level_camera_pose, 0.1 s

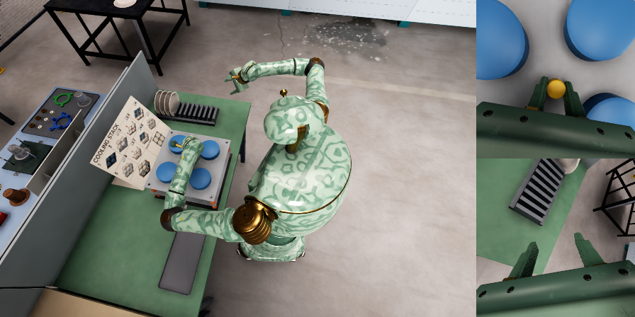R -64 884 945, -55 76 34, -40 -59 70, 63. L -262 967 529, -29 94 20, 56 0 83, 27. Base. Camera 1127, -2 87 49, 100 2 0
R484721486445576534460441570063 L435742382471594520556500583027 B500500500

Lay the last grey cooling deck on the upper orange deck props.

L435743382471594520556500583000
